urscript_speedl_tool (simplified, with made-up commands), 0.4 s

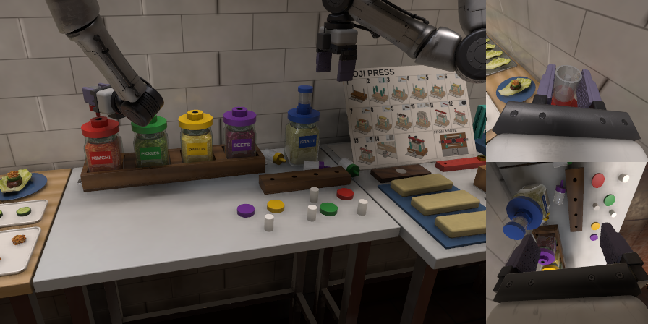R 228 216 966, 0 100 -1, 31 -1 -95, 94. L -370 267 944, -82 0 57, 57 0 82, 35. Base. Camera 515, 0 44 90, 100 0 0

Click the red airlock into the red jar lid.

right: speedl(in_tool([0.000, 0.000, 0.000, 0.00, 0.00, 0.00]), a=5)
right: rq_move(0)
left: speedl(in_tool([-0.018, 0.001, 0.002, 0.00, 0.00, 0.00]), a=5)
left: rq_move(188)
set_base([0.000, 0.000, 0.000])
